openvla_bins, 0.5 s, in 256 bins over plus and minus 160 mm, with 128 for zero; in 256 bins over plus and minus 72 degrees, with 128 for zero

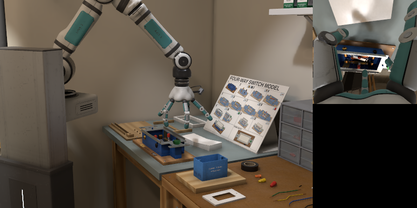R 104 71 1676, 0 98 20, -40 18 -90, 126, tips 0 -71 147, 113 -36 129, 41 57 147, -42 58 147, -112 -36 131. Base. Camera 521, -1 -98 -20

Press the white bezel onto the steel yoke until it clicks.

145 116 219 128 64 114 193 128 131 128 128 128 127 130 130 128 127 128 128 129 128 127 128 128 128
